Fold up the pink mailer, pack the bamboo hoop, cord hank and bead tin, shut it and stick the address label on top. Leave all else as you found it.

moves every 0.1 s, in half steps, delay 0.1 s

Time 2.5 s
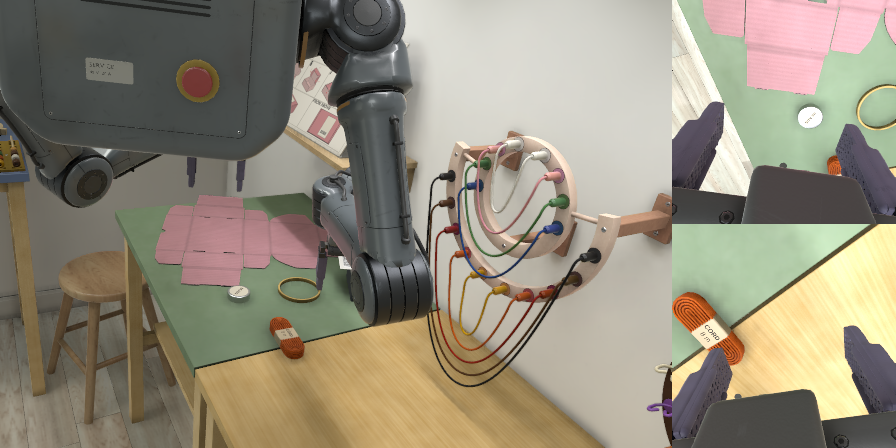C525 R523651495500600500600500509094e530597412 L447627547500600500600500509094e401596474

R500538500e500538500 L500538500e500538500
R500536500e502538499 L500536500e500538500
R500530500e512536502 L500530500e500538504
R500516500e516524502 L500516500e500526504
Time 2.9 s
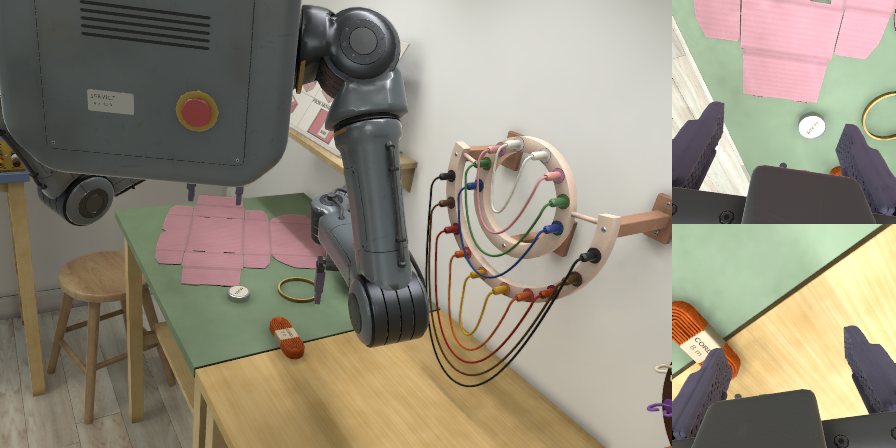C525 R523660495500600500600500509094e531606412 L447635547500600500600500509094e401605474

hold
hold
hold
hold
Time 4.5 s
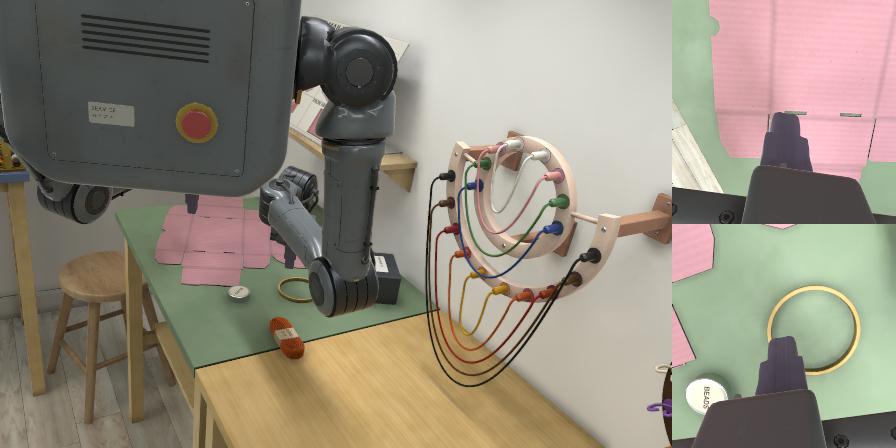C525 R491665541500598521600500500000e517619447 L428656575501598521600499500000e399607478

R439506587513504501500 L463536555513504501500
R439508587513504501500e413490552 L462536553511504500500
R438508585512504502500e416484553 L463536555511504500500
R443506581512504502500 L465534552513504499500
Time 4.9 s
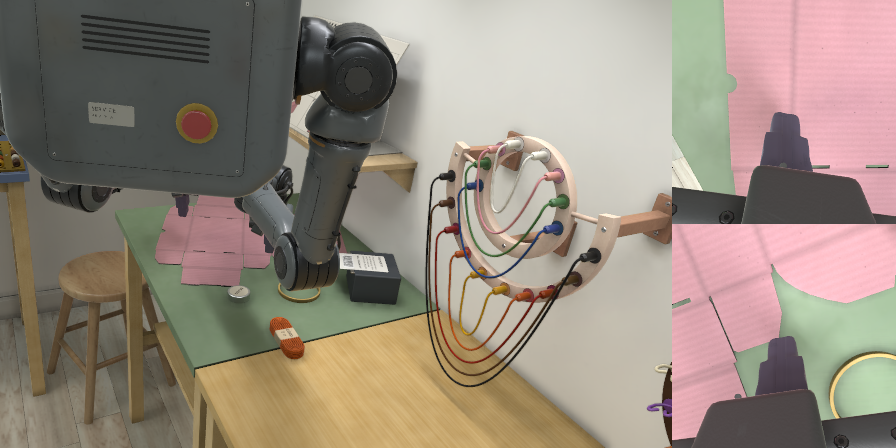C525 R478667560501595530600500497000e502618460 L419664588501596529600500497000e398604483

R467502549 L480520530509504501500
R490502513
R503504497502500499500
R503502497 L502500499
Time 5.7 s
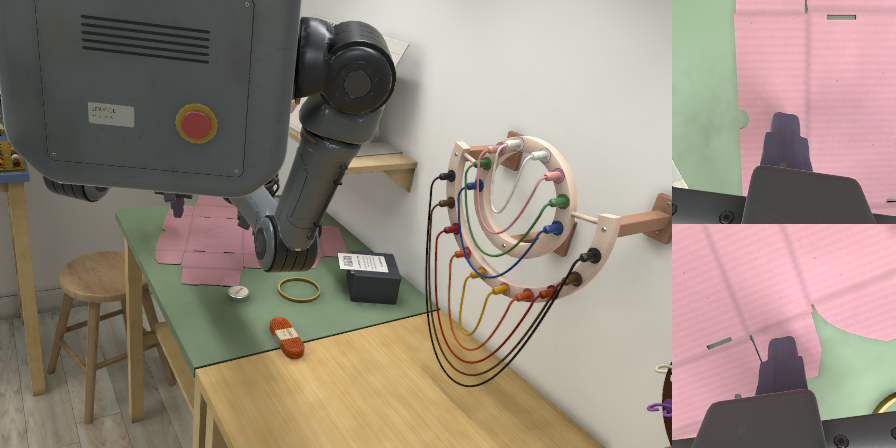C525 R471668569502594535600500495000e492615467 L416668593502594534600500495000e397601487

R494570501e494500492 L493570499500498500500
R496558500e502502495 L492558497
R500530500e506502499 L498530501
R501520502e502500499 L501518502
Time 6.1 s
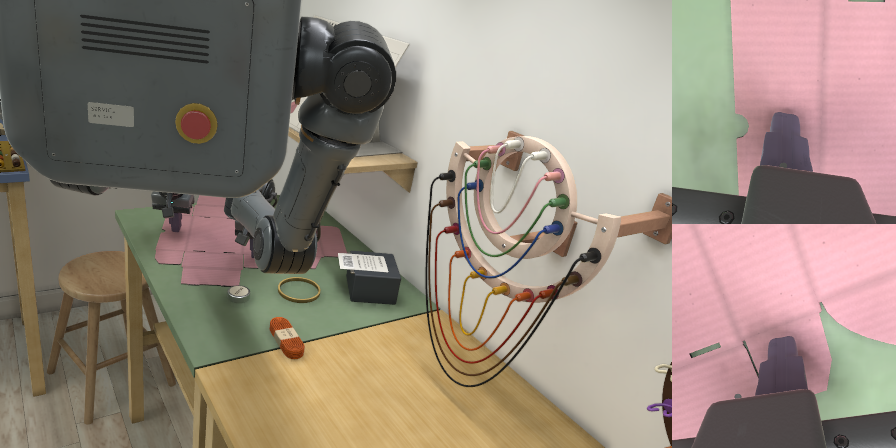C525 R470678569502594534600500495000e492615467 L414679593501594534600500496000e398599490

R499516503 L499516498
R498514510 L492516491
R498514520 L484516483
R495514528e498494527 L478516474
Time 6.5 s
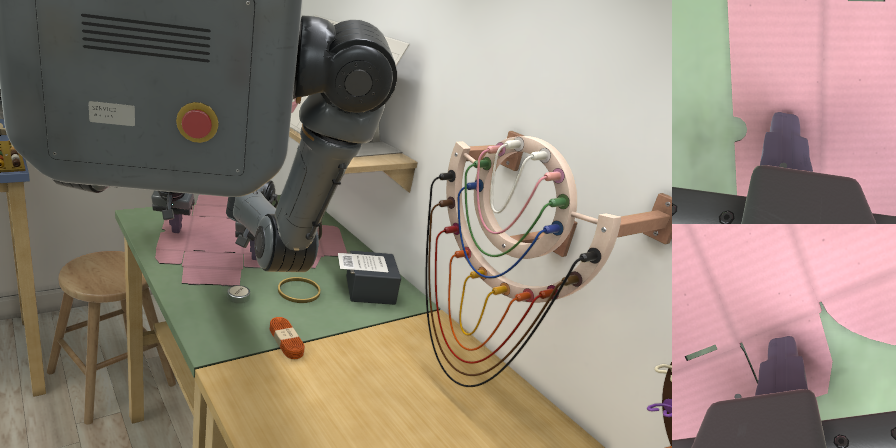C525 R471679571502594534600500495000e492614467 L414679594502594535600500495000e398598490

R495514528e504494531 L475518467
R495514528e500490530 L475518461
R491514530e493486534 L474518455
R489514531 L475518447
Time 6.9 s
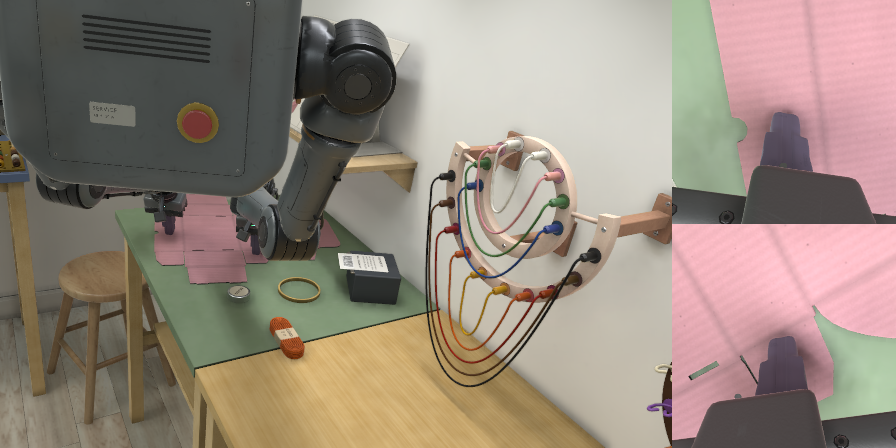C525 R470679578502594534600500495000e492613474 L410679589502593536600500495000e395604484

R487514531 L479518440
R487514530 L484518433
R485514530 L491518428
R485514526 L499518422
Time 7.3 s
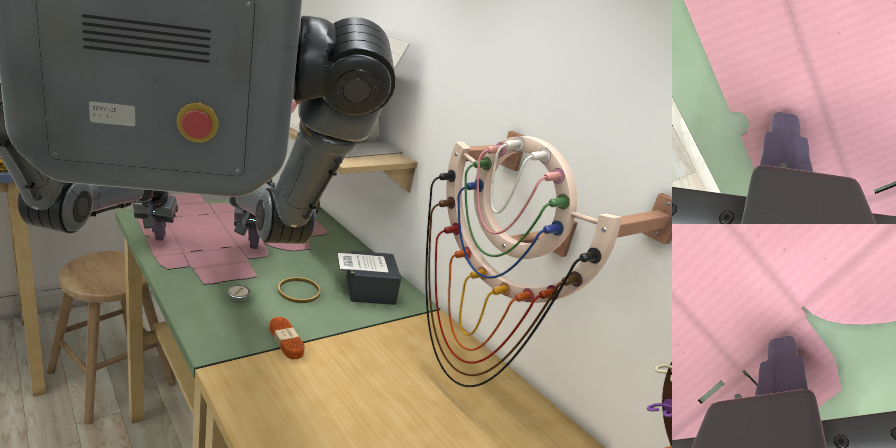C525 R467679586502594534600500495000e490609482 L407679579502593536600500496000e393610472

R485514522 L509518420
R486514517 L519518418
R484514513 L526518419
R486514508 L534518422
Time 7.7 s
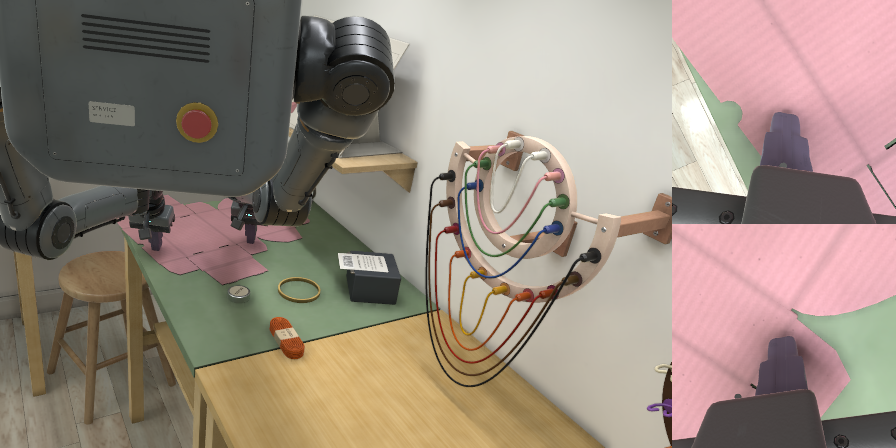C525 R464679592502594534600500495000e487604489 L409679565501593536600500496000e391616458

R489514505 L538518427
R492514501 L542518434
R492514497 L543518438
R493514494 L545518442
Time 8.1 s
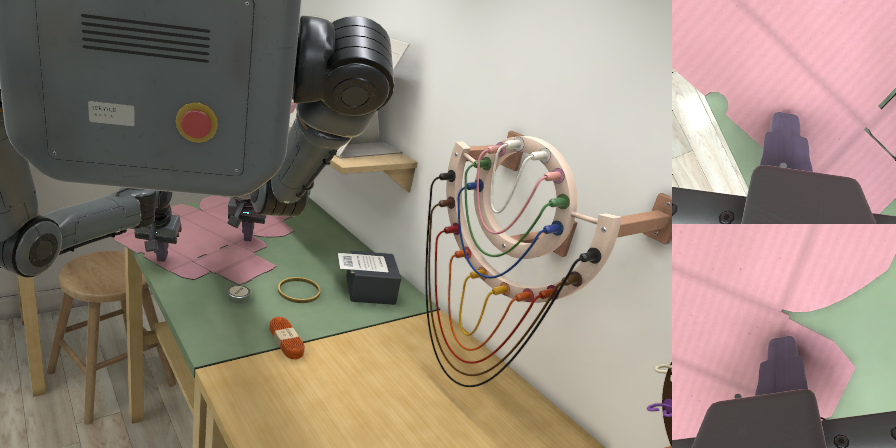C525 R462679595502594535600500495000e486601493 L417679553501593536600501496000e389618448

L543518449
R498514490 L541518454
R498514490 L540518457
L530518468
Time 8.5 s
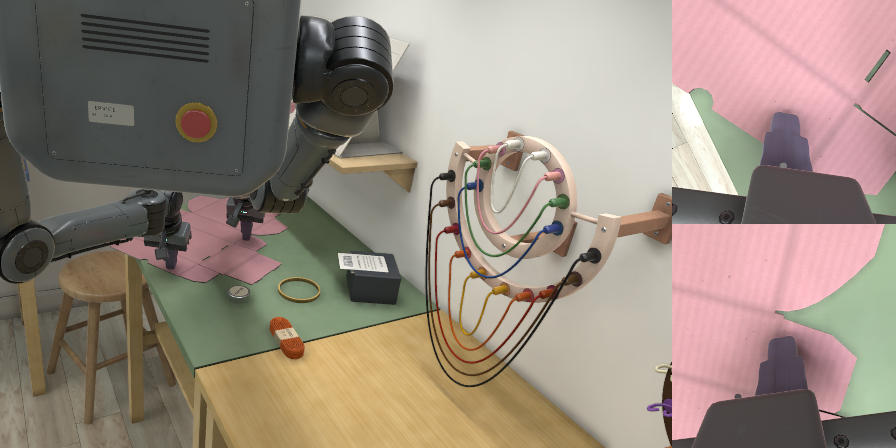C525 R461679595502594535600500495000e485600494 L424679546501593536600501496000e387618445

L517518478
hold
hold
R501494491 L506494489
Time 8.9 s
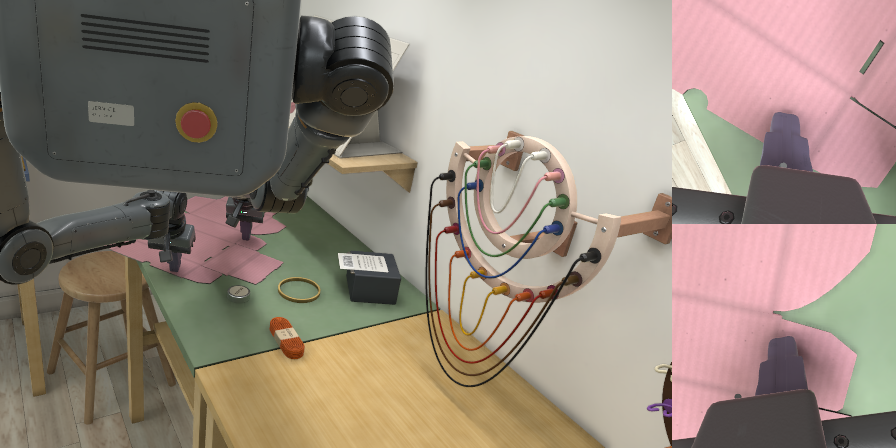C525 R461679595502594535600500495000e485600494 L426679545500593536600501496000e387619444

R501474491 L497472497497502497500
R500462474500506500500 L466462523499506498500
R491466449500512500500 L435470545500512500500
R489484424500516500500e516542436 L418484548500516500500
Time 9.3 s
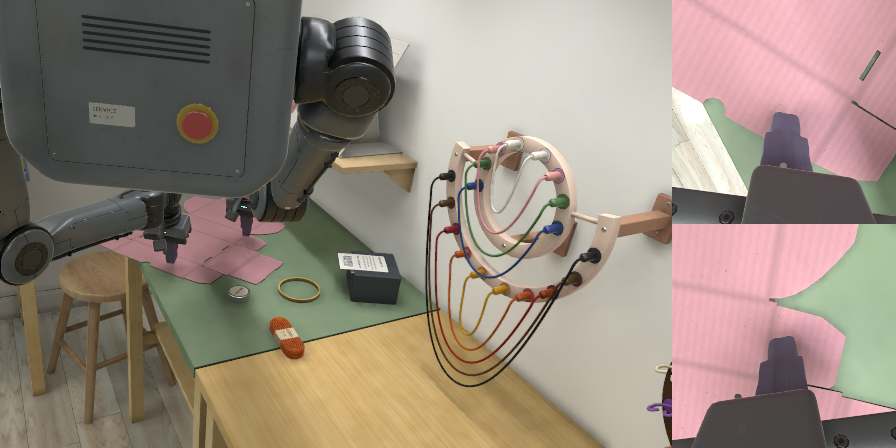C525 R461674591503594535600500492000e486603491 L421674548502594534600500492000e387619444

R490498411500518500500e527540436 L417496544500518500500
R493504407500518500500e529534440 L416502547500516500500
R491502413500516500500e526528448 L413500550500516500500
R489502413498516501500 L413498550500516500500
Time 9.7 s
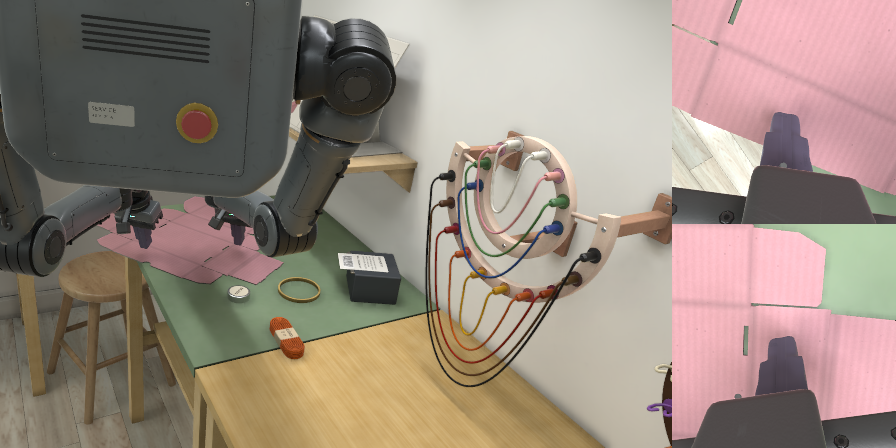C525 R458672571507594534598500480000e491611476 L403673558507594533598500480000e391618448

R490502411498518501500 L414500548500516500500
R492502410499518498500 L414500548500516500500
R492502410499518498500 L412500548500516500500
R490502411500518500500e539506494 L413500550501518502500
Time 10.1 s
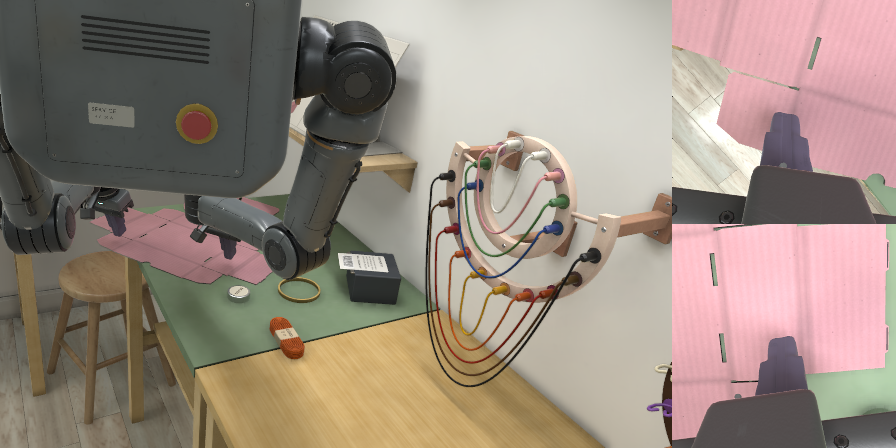C525 R456672552511594533594500467000e497615468 L383673569512594532594499467000e391615461

R491504417498516501500e549500514 L419500545501516502500
R498504449497510499500 L451498527500508500500
R504502483
L500502500500500500500
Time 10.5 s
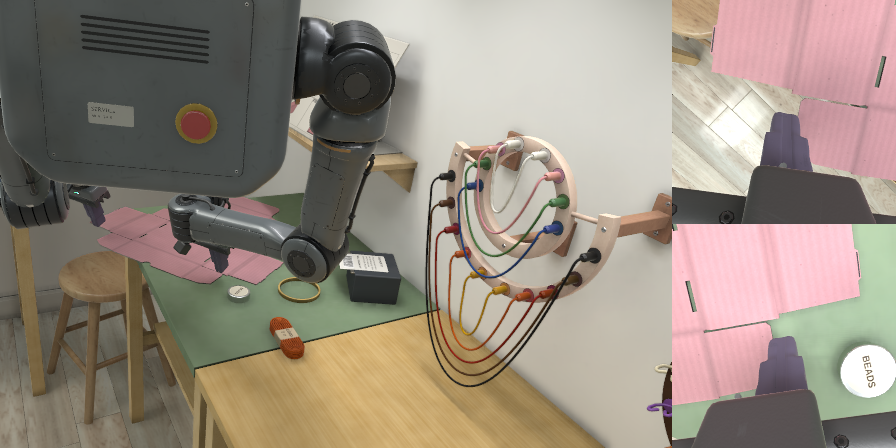C525 R454672538514594532591500459000e505616469 L370672577514594531591500458000e384610474

L501502497
R500504500 L499504498
R498516501 L501518497
R500532500 L502534495
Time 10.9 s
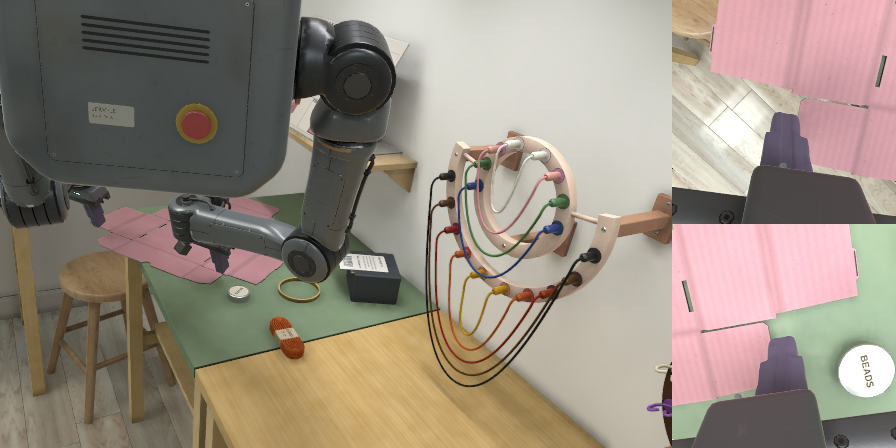C525 R455673538514594531591500459000e505616469 L370673577514594531591500458000e384610474

R499536498 L502538495
R497530499 L501530497
R496518502 L503516501
R497504503
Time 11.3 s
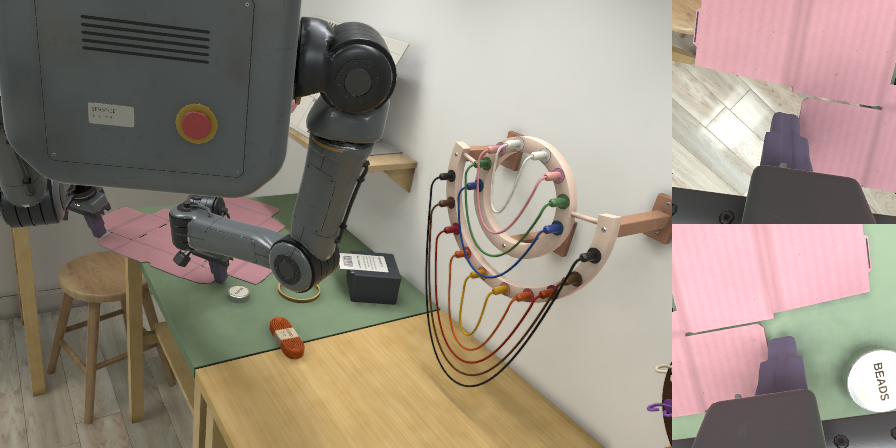C525 R454680538514594531591500458000e501617462 L370681576514594531591500458000e382610474

R495502504 L504500498
R492500506 L506498498
R491494504 L506492498
R494490502501498502500 L501486497500498500500
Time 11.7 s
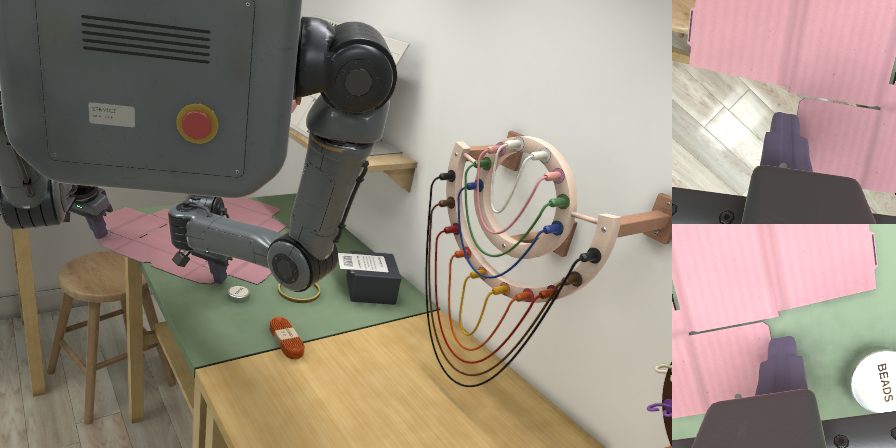C525 R454680538515594531591499458000e500617462 L371680575514594531591500459000e383610473

R505490502501494502500 L506490482500494500500
R518494501502488499500 L512498462500488500500
R528498499502482499500 L516502445499484498500
R532498499501478502500 L518502436499480498500
